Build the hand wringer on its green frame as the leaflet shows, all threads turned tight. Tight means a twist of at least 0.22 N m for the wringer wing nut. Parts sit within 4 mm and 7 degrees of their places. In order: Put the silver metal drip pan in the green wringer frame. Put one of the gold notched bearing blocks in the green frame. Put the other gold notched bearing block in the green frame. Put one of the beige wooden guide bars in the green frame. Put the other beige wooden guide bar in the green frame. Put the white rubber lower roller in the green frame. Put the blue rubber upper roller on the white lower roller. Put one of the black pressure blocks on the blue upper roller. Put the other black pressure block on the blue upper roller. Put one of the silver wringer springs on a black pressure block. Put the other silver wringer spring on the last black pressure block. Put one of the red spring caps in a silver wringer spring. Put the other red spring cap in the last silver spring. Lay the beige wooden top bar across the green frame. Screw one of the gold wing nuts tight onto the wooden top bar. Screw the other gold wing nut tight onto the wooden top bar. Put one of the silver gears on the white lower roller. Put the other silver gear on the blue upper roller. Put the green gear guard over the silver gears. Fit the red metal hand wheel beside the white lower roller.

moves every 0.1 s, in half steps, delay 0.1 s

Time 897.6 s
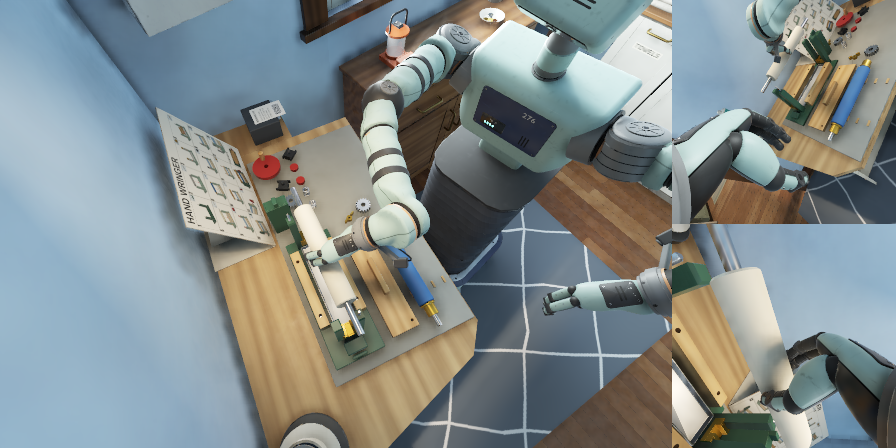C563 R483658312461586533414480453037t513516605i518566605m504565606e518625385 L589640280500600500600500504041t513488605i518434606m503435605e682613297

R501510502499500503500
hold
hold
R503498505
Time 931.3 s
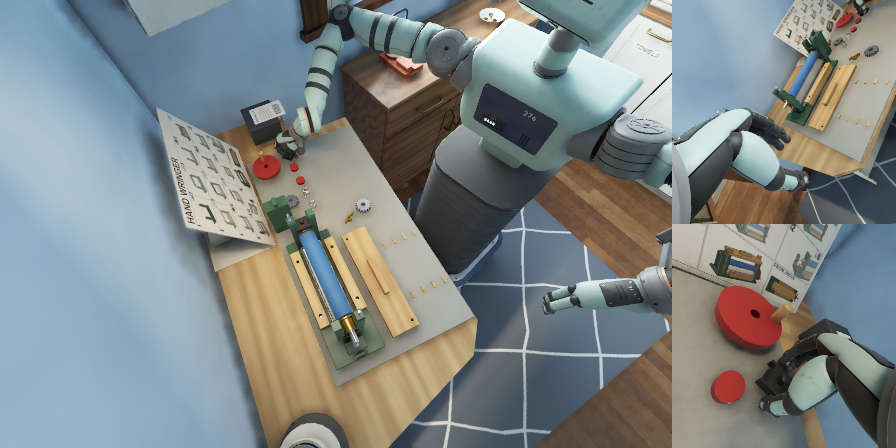C563 R446711426500600501408500538043t513512605i518567605m503567605e497636479 L589640280500600500600500504041t513488605i518434606m503435605e682612297

Rt500503500i500497500m500498500
Rt500505500i500495500m500495500
hold
Rt500505500i500495500m500495500
Rt500504500i500495500m500496500
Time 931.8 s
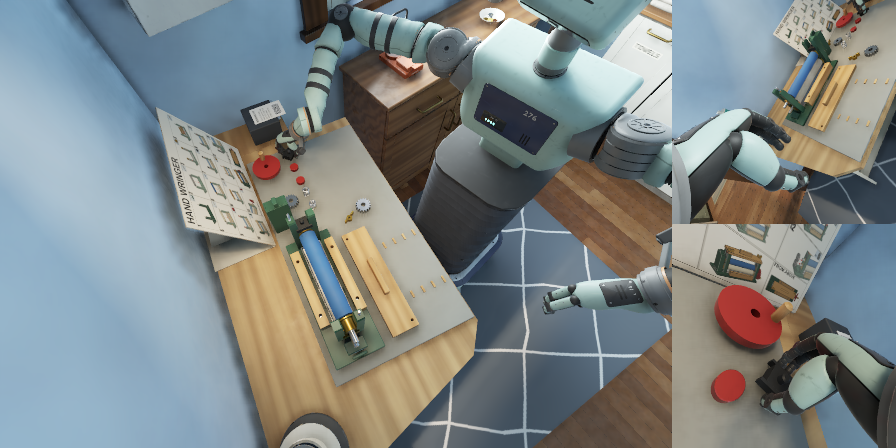C563 R446711426500600501408500538036t513515605i518563605m503563605e497636478 L589640280500600500600500504041t513488605i518434606m503435605e682612297

Rt500504500m500496500
Rt500499500i500501500m500498500
Rt501511498i499494499m501498499
Rt502522494i499487497m501494498
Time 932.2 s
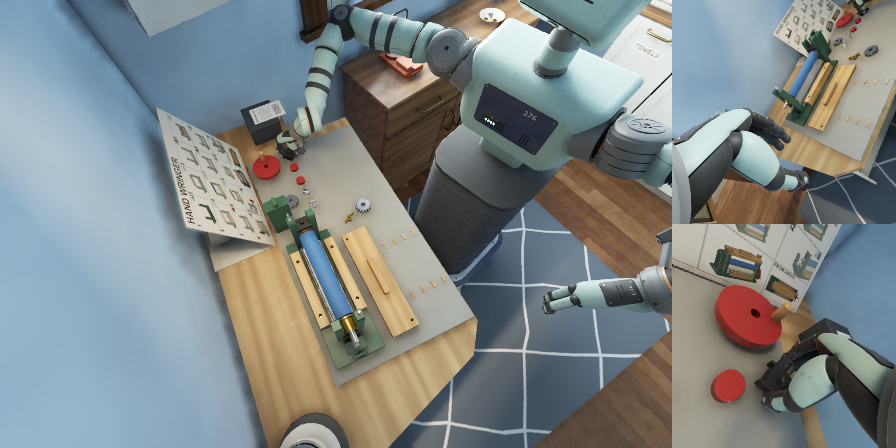C563 R447711426500600501408500538032t513516605i518561605m503560605e497636478 L589640280500600500600500504041t513488605i518434606m503435605e682612297

Rt503530489i499481494m501491497
Rt502528490
R503494501t502528490i499480494m500489497
R503484501
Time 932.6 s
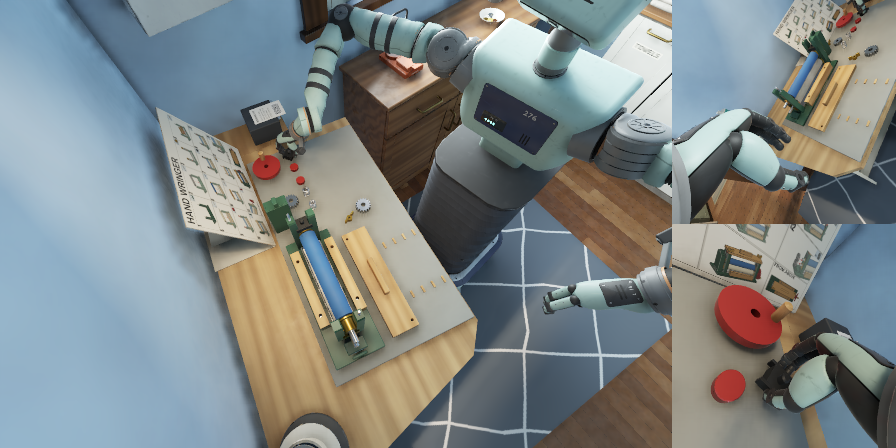C563 R447711426500600501408500538028t513520604i517560605m504560605e497636478 L589640280500600500600500504041t513488605i518434606m503435605e682612297

R501472502
R501462502
R500460500
R500464500
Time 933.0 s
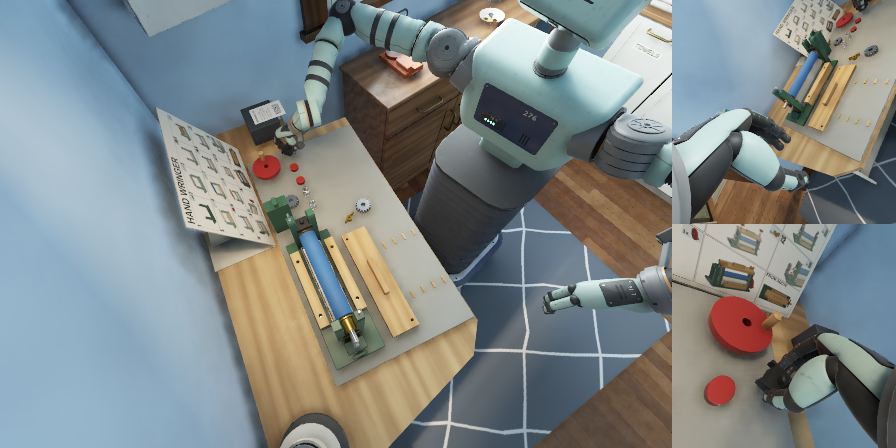C563 R447704426500600500408499538027t513519604i517559605m503560605e498633480 L589640280500600500600500504041t513488605i518434606m503435605e682612297

R501478502
hold
hold
hold
R503482501
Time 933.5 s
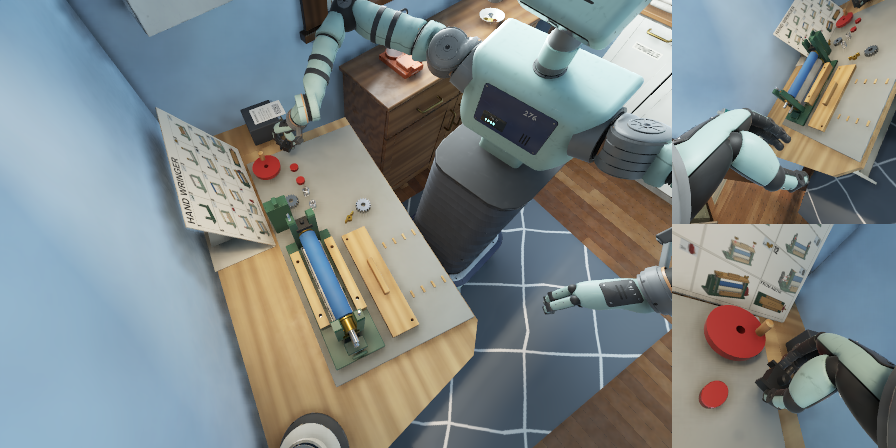C563 R446700426500600501407500538027t513519604i517559605m503560605e499631481 L589640280500600500600500504041t513488605i518434606m503435605e682612297

R503464501
R501462502
R503466501
R503480501
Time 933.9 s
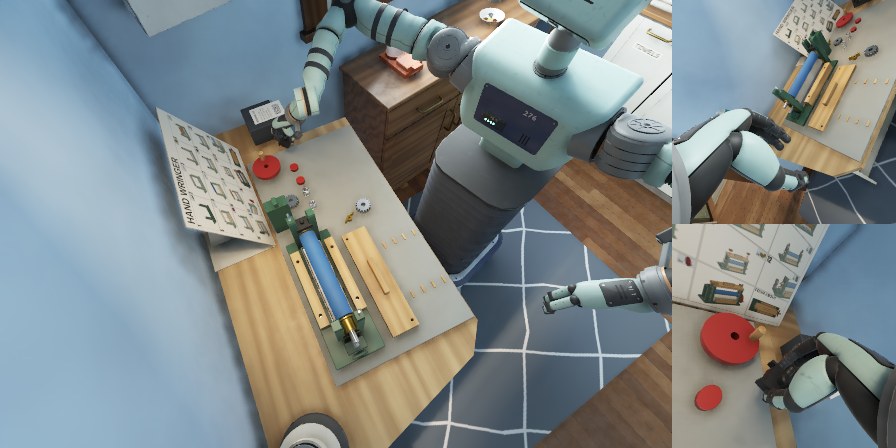C563 R446694426500600500408500538027t513519604i517559605m503560605e500628482 L589640280500600500600500504041t513488605i518434606m503435605e682612297

hold
hold
B501501500
B507505500
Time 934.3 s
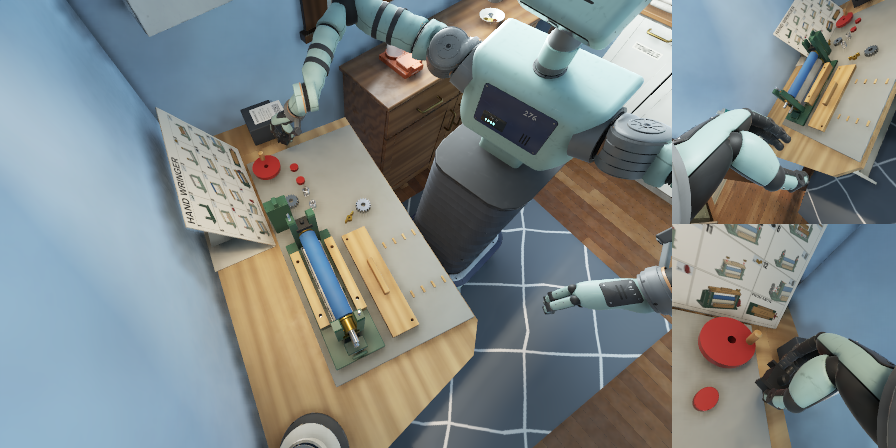C563 R447691426500600501407500538027t513519604i517559605m503560605e500627482 L589640280500600500600500504041t513488605i518434606m503435605e682612297

B519514500
B531523499
B538528499
B540529499
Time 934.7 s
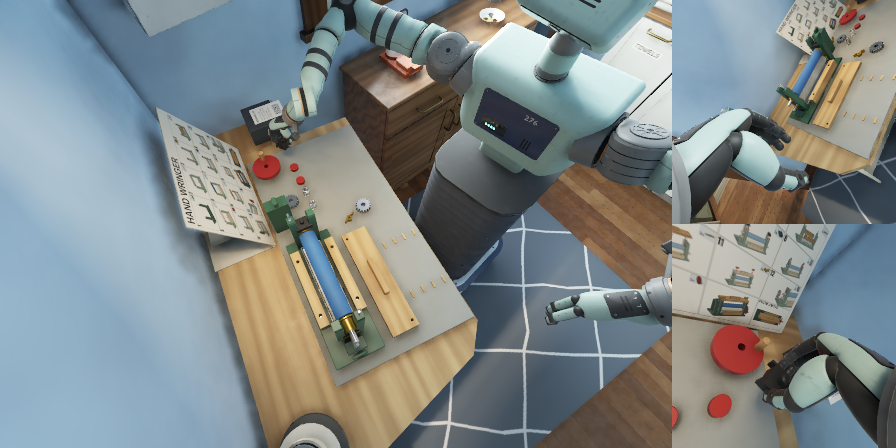C563 R445691419500600500408500538027t513519604i517559605m503560605e498628472 L588639273500600499600500504041t513488605i518434606m503435605e680612288

B537527499
B528521500
B516512500
hold
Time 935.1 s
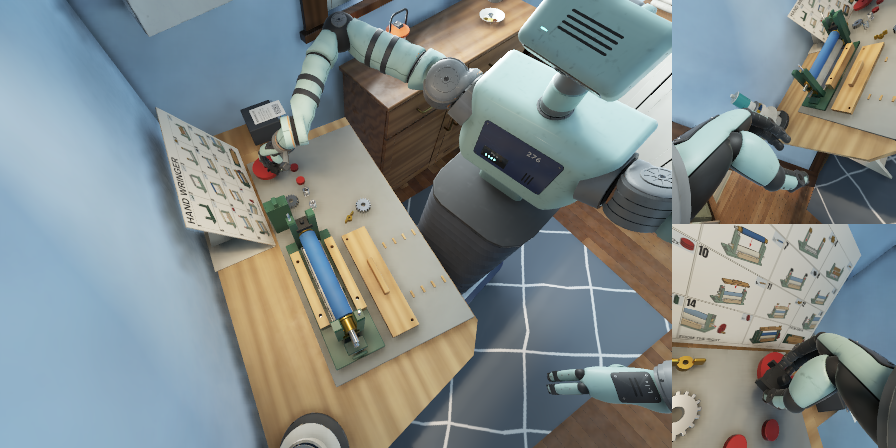C563 R441691396500600501408499538027t513519604i517559605m503560605e495627454 L583641250500600500600500504041t513488605i518434606m503435605e677612269

hold
hold
hold
hold
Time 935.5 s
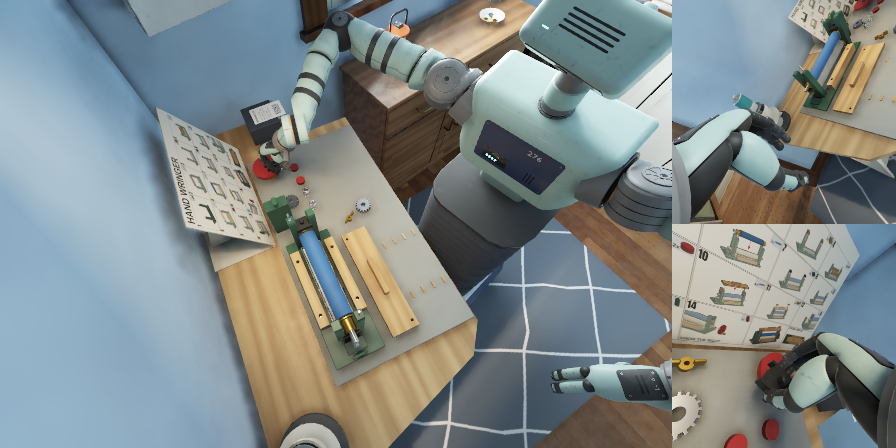C563 R441691398500600500408500538027t513519604i517559605m503560605e495627453 L584639252500600499600500504041t513488605i518434606m503435605e676612267

hold
hold
Rt501528489i501480493
hold
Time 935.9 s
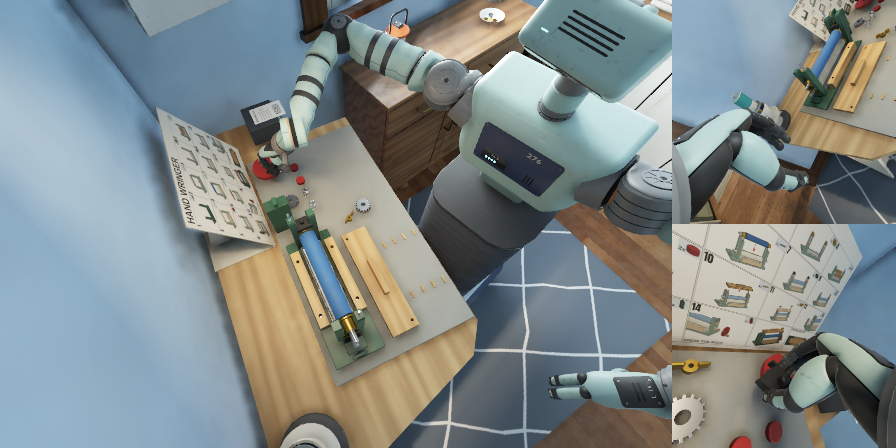C563 R441691396500600501408500538027t513519604i517559605m503560605e495627452 L583640250500600500600500504041t513488605i518434606m503435605e676612267

hold
R511482475500486500500i499482494m500489496
R523462452500472500500
R530454444500466500500t505529490
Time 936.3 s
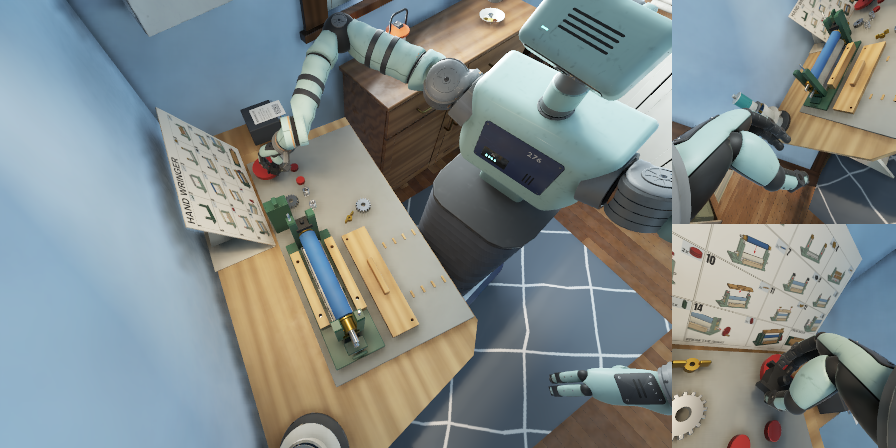C563 R442690395500600500406500534027t510519604i519558605m504560605e495627452 L583640250500600500600500504041t513488605i518434606m503435605e676612267

R531452441500464500500
R531452441500462500500
R530452439500462500500
R530452439499464498500
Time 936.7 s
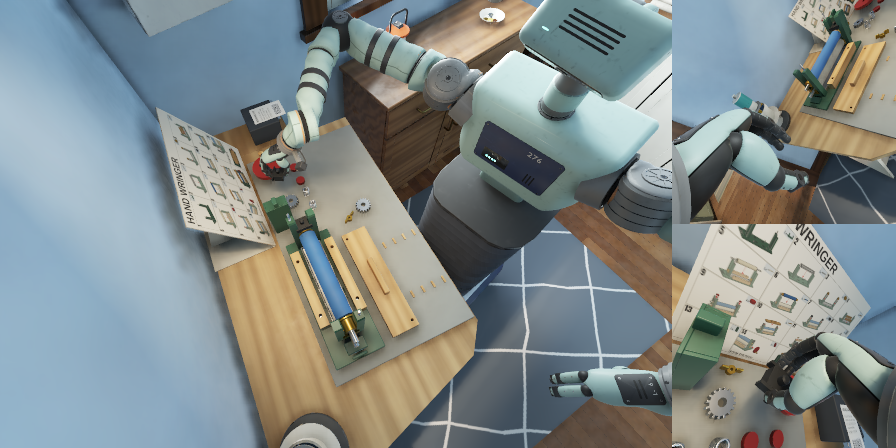C563 R448679381499600501400499507028t511519604i519558605m503560605e494625451 L583640250500600500600500504041t513488605i518434606m503435605e676612267

R530452439497464499500
R530452439497464499500
R531452441500464500500
R531454441500462500500
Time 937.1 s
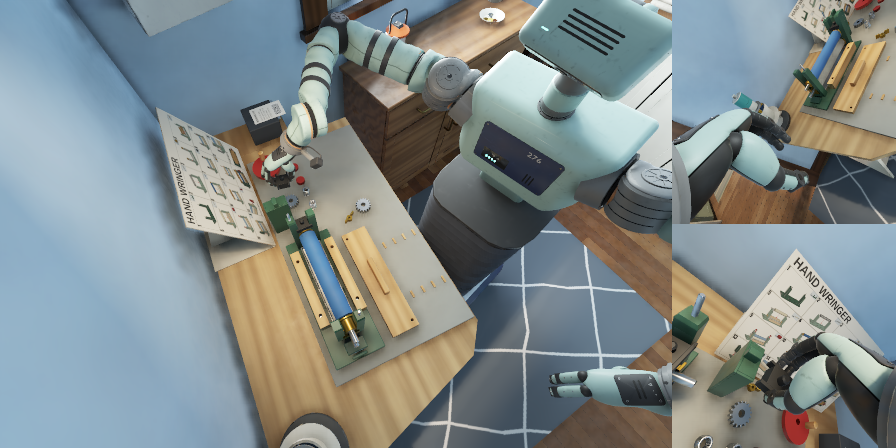C563 R455668367500600500402500479028t511519604i519558605m503560605e492624447 L583640250500600500600500504041t513488605i518434606m503435605e676612267

R530456439497462499500
R528456440497464499500t505529489
R529458442500464500500
R531462441500464500500
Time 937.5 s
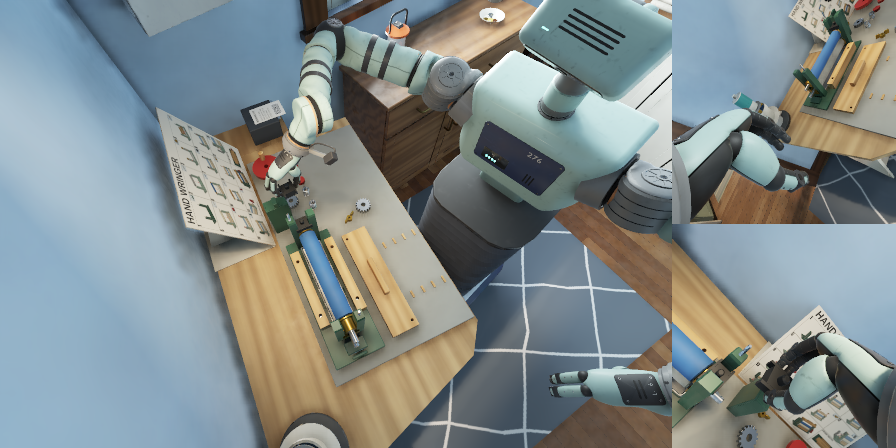C563 R461657353500600500412500452028t512519604i519558605m503560605e489624439 L583640250500600500600500504041t513488605i518434606m503435605e676612267

R531468441498464501500
R531480441498464501500
R531490441499464498500
R528498440499464498500
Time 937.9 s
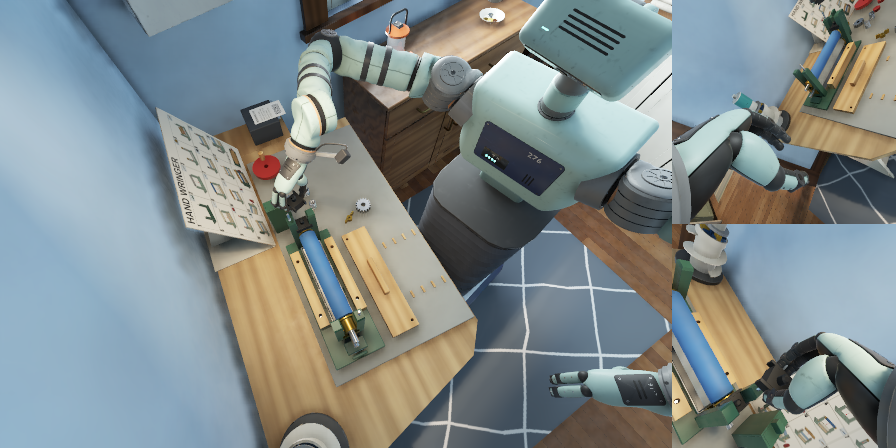C563 R468650340500600500429500429027t513519604i519559605m503559605e486625429 L583640250500600500600500504041t513488605i518434606m503435605e676612267

R528504440498462501500
R529508442498462501500
R529508442497464499500
R529508442497464499500
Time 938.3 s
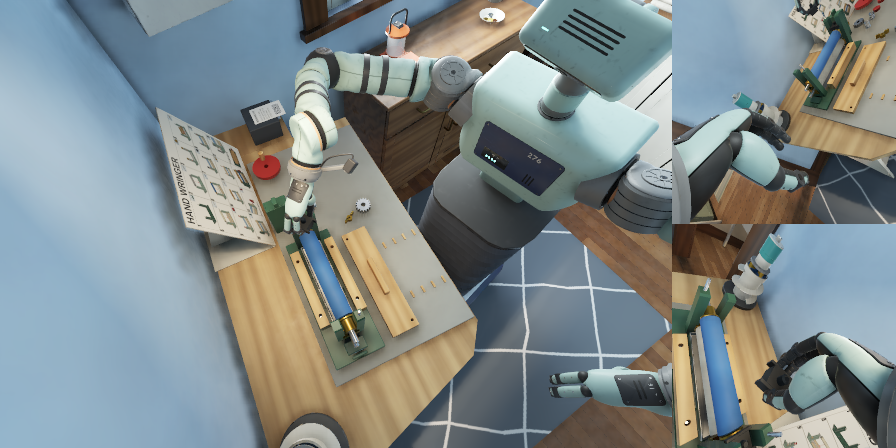C563 R474650326500600500453500412027t513519604i519559605m503559605e484629418 L583640250500600500600500504041t513488605i518434606m503435605e676612267

R531508441498464501500
R531508441498464501500
R531508441500464500500
R529510442500464500500
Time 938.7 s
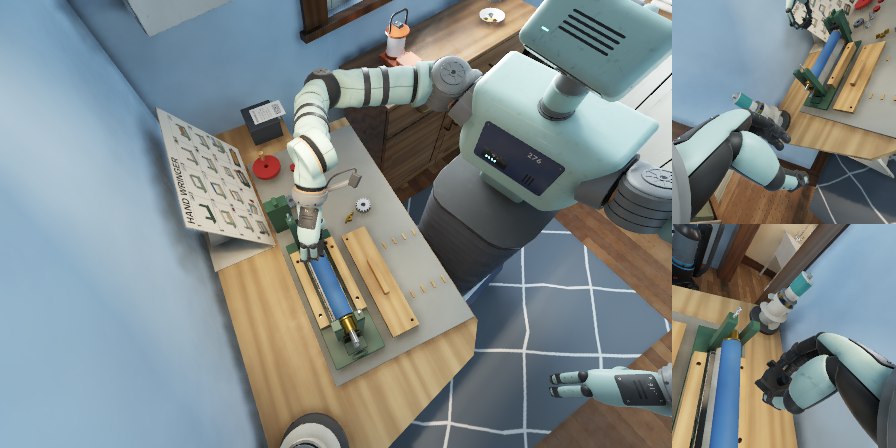C563 R481652312501600500479500402027t513519604i519559605m503559605e484633405 L583640250500600500600500504041t513488605i518434606m503435605e676612267

R529510442498464501500t505529490
R529508442497464499500
R529508442497464499500
R531508441498464501500
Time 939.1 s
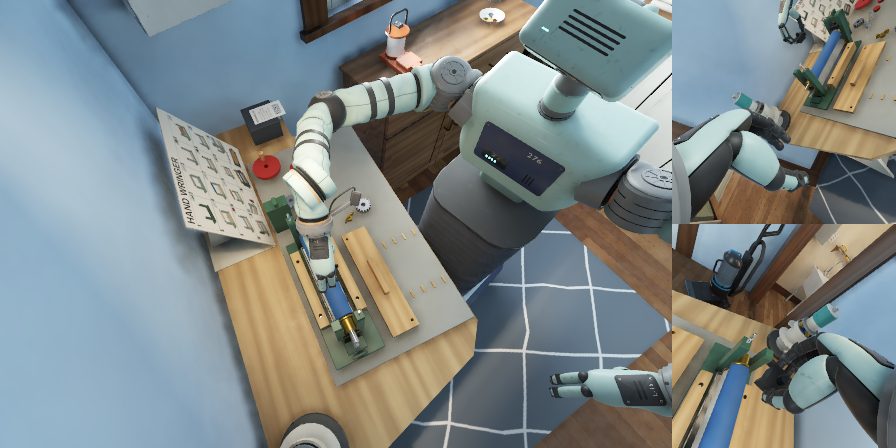C563 R487653298501600500508500400027t514519604i519559605m503559605e487636390 L583640250500600500600500504041t513488605i518434606m503435605e676612267

R529510442498464501500
R528522445498466501500
R525534451498470501500
R515548470498482501500
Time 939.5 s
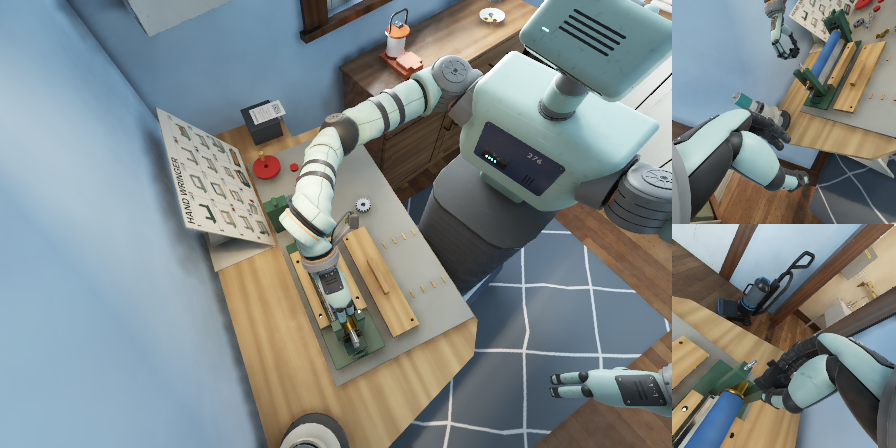C563 R494656285502600500535500406027t515519604i519559605m503559605e495637374 L583640250500600500600500504041t513488605i518434606m503435605e676612267

R507556492498492501500t501530489
R501536502
R500512504
hold
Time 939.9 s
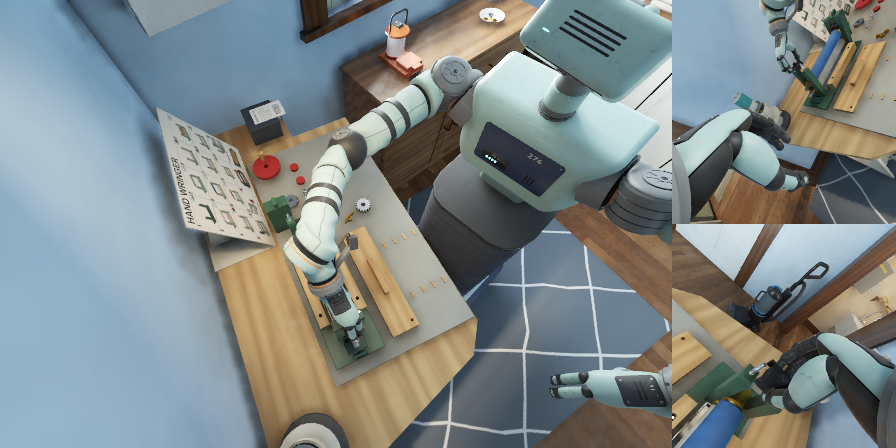C563 R496666280502600500544499410027t514519604i519559605m503559605e498642369 L583640250500600500600500504041t513488605i518434606m503435605e676612267

hold
hold
hold
hold
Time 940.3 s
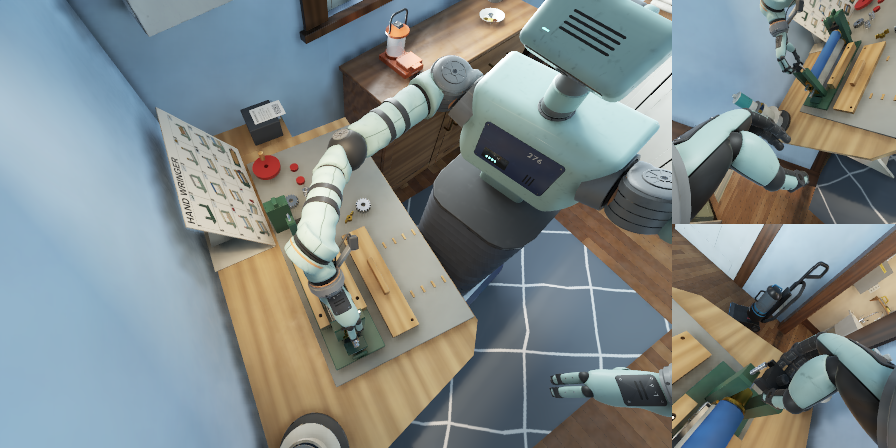C563 R496666280501600500544499410027t514519604i519558605m503559605e498642369 L583640250500600500600500504041t513488605i518434606m503435605e676612267

R500500507
hold
hold
hold
R502506503
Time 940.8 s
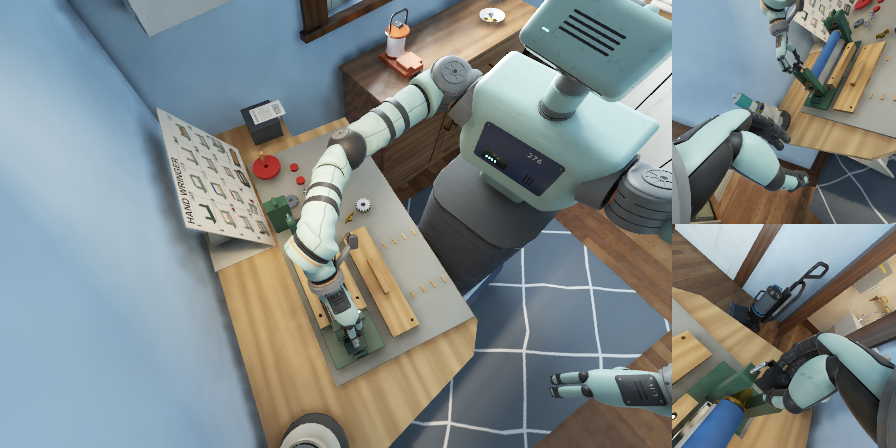C563 R496666280501600500544499410027t514519604i519558605m503559605e498642370 L583640250500600500600500504041t513488605i518434606m503435605e676612267

R502510503499500503500
R499512503
R499512503
R500514504
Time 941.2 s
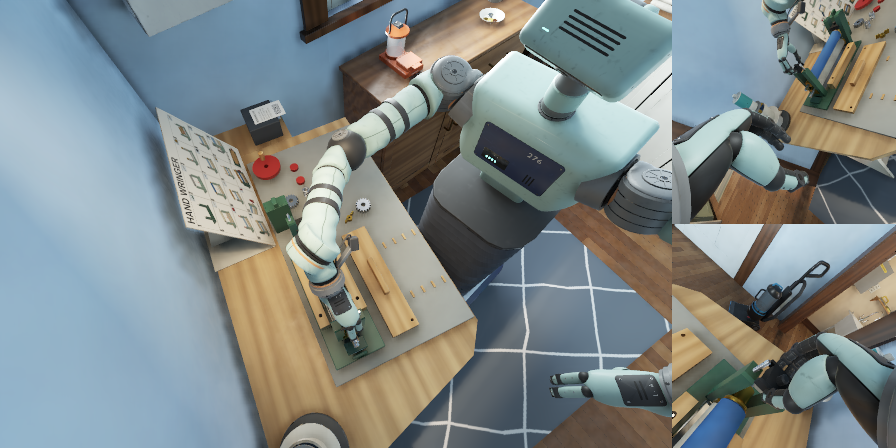C563 R496668280500600499544499410027t514519604i519558605m503559605e498643370 L583640250500600500600500504041t513488605i518434606m503435605e676612267

R500514504
R500514504
R502512503
hold
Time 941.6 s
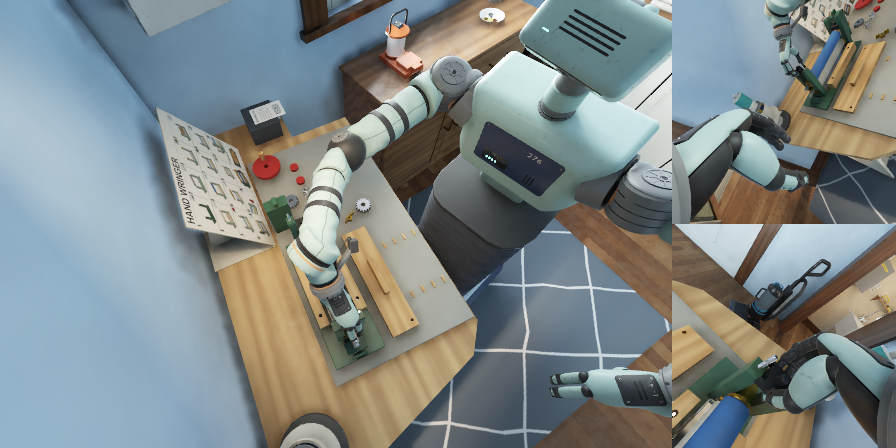C563 R496671280500600500544499410027t514519604i519558605m503559605e497645370 L583640250500600500600500504041t513488605i518434606m503435605e676612267

hold
hold
R500524504
R500546504
R499546503
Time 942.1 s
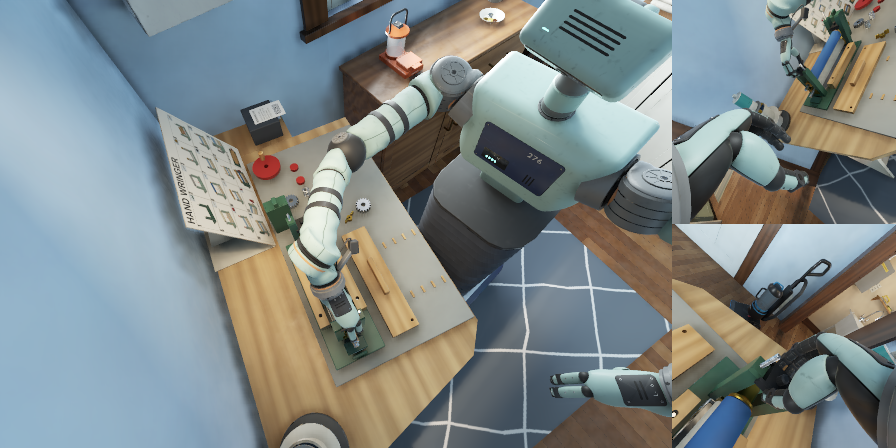C563 R496673280500600500544499410027t514519604i519559605m503559605e497647370 L583640250500600500600500504041t513488605i518434606m503435605e676612267

R500536504
R500526504
R502520503t501529489
hold
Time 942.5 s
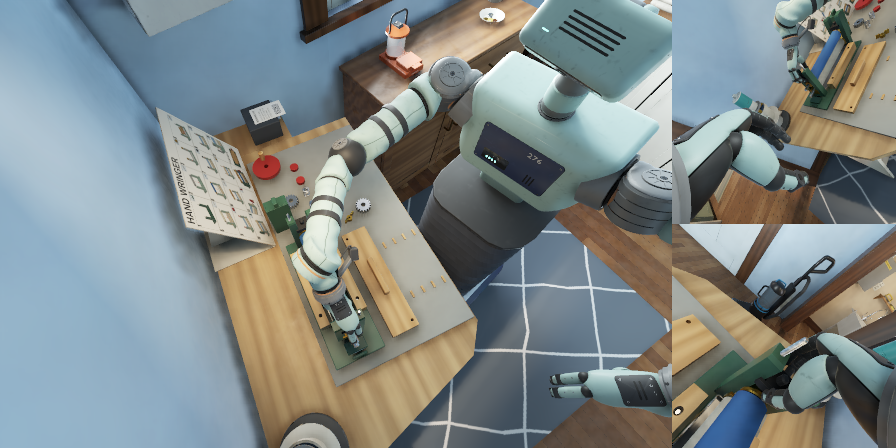C563 R496681280500600499544499410027t514519604i519559605m503559605e498651371 L583640250500600500600500504041t513488605i518434606m503435605e676612267

R500504504
hold
hold
Rt501515496i499491498m500495498
Rt501500500i500499500m500499500
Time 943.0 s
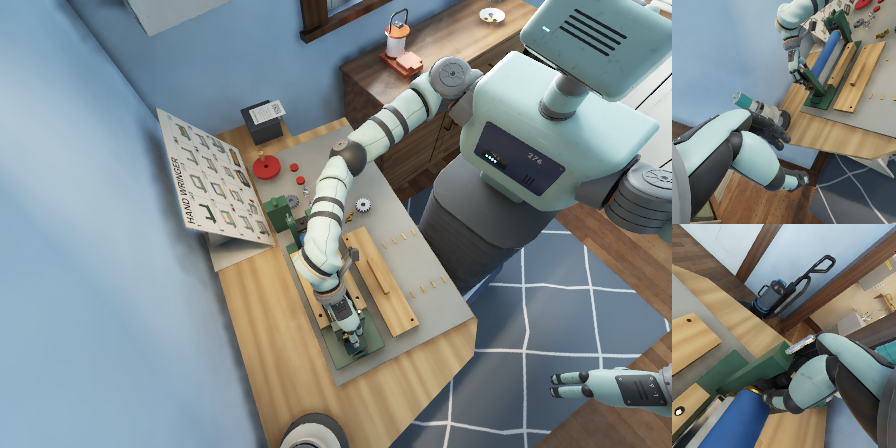C563 R496682280500600499544499410027t513519604i519559605m503559605e498652371 L583640250500600500600500504041t513488605i518434606m503435605e676612267

Rt500499500i500501500m500501500
Rt500499500i500502500m500502500
Rt500499500i500502500m500502500
Rt500498500i500502500m500503500
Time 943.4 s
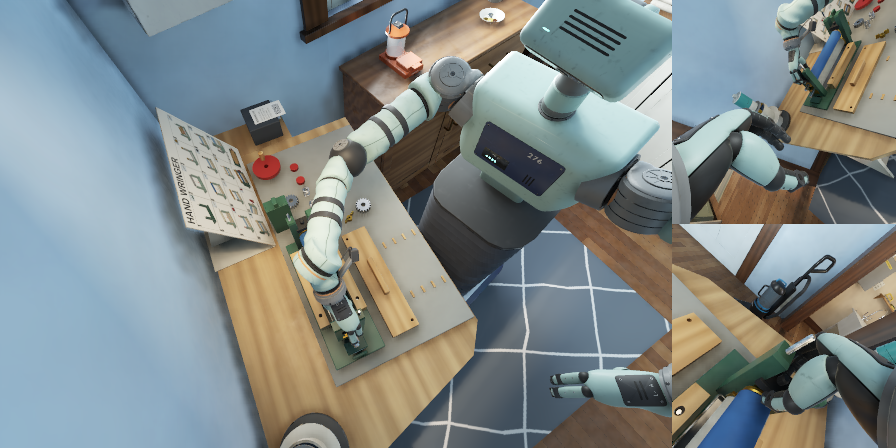C563 R496683280500600500544499410032t513516604i519561605m503561605e498652371 L583640250500600500600500504041t513488605i518434606m503435605e676612267

Rt499494500i500506500m500506500
Rm500505500
Rt499494500i499503500m500502500
Ri499500500
R499488503t499500500
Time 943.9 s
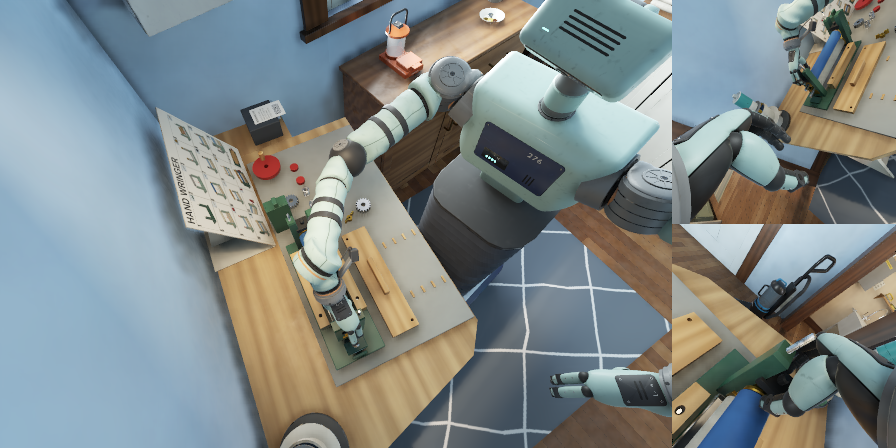C563 R496683280500600500544500410042t513512604i519566605m503566605e498652371 L583640250500600500600500504041t513488605i518434606m503435605e676612267

R499464503t500502500
R502448503
R503442505
R504432511e495450499
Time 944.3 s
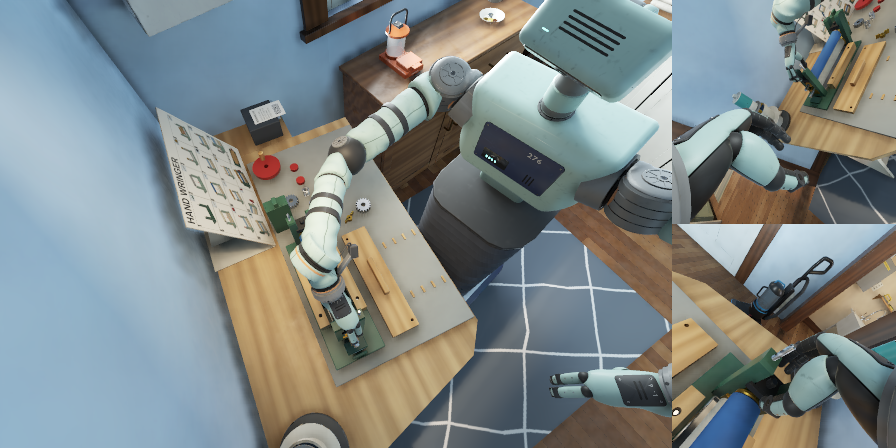C563 R496676280500600499544499410041t512512604i518566605m503566605e498648371 L583640250500600500600500504041t513488605i518434606m503435605e676612267

R506414522500502500500
R503408537t500505500i500495500m500495500
R496414558500504500500
R488430576500506500500t500505500
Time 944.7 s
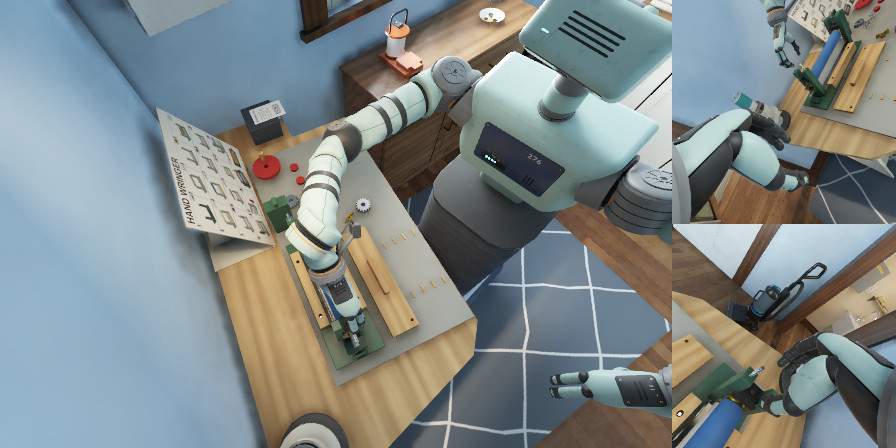C563 R497658285500600499543499410039t513513604i518565605m503565605e495638374 L583640250500600500600500504041t513488605i518434606m503435605e676612267

R480448590501508497500m500499500
R473468598501508497500t501511498i500493498m500497499
R469484603502508499500t500502500i500498500m500499500
R467496607502510499500t501512497i500492498m500496499
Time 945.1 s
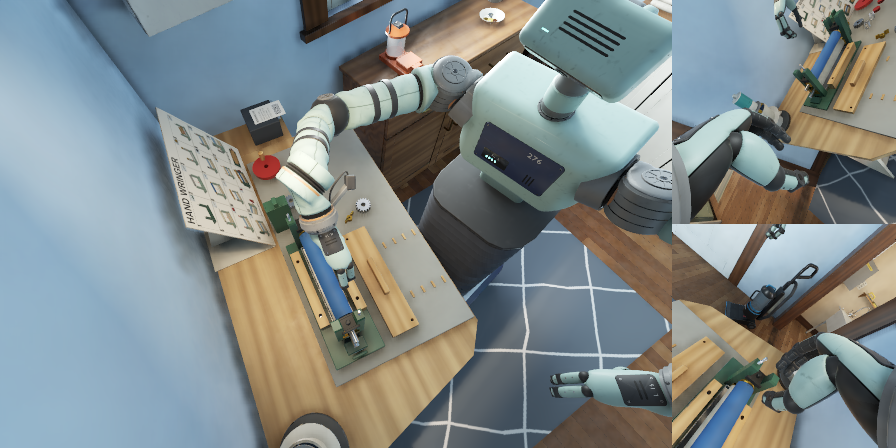C563 R493645303500600499537499407029t513519604i518560605m503561605e487634390 L583640250500600500600500504041t513488605i518434606m503435605e676612267

R467502607502510499500t500496501i500503501m500501501
R467504604503510498500
R467504604503510498500
R467510604502508499500
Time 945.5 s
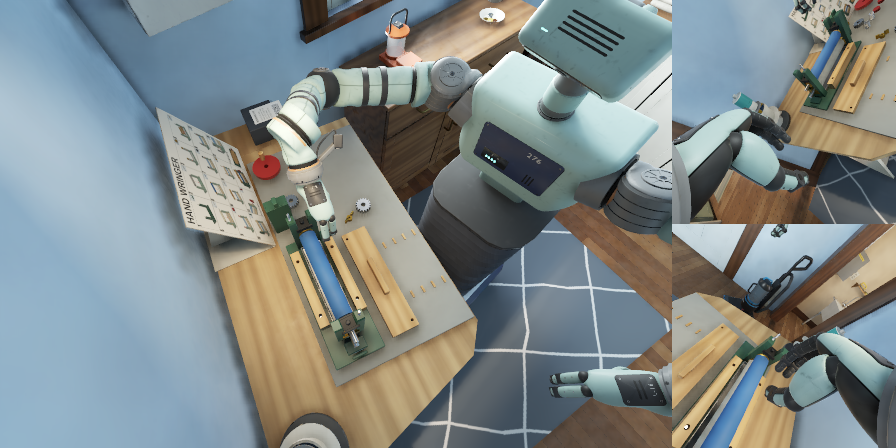C563 R485644325500600499530499405024t513522604i518558605m503559605e483634413 L583640250500600500600500504041t513488605i518434606m503435605e676612267

R467522604502508499500i500501500
R469536598501510497500
R472550592502508499500
R474566584502506499500
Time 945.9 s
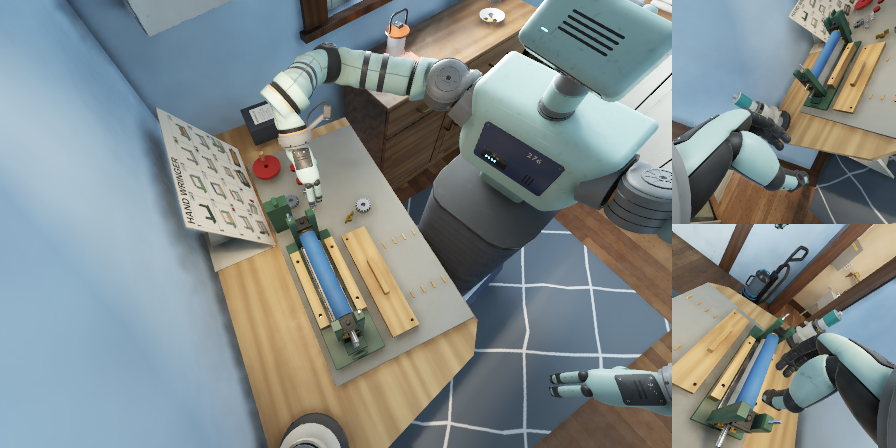C563 R478648348500600499523499403029t513519605i518560605m503560605e487634435 L583640250500600500600500504041t513488605i518434606m503435605e676612267

R479580572502506499500
R483590558502506499500
R488596548502504499500
R492600542500504500500
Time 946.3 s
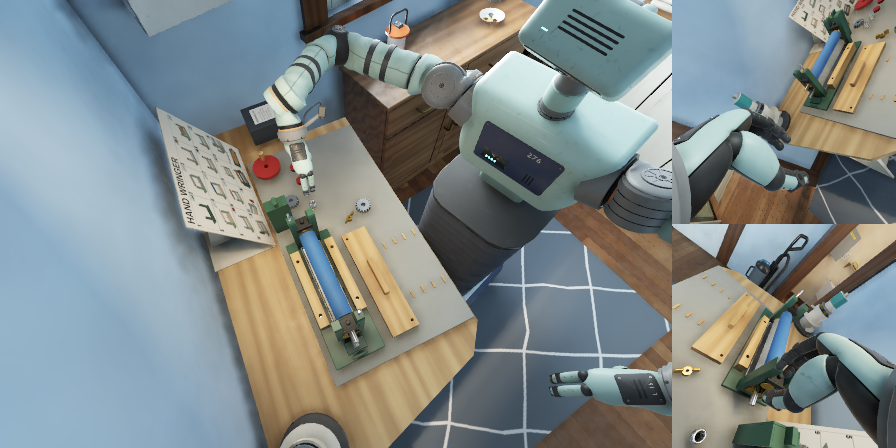C563 R472665363501600499518499402029t513519605i518560605m503560605e494635452 L583640250500600500600500504041t513488605i518434606m503435605e676612267

R491602537501504502500
R492600534
R494598533500502500500
R495590528500504500500
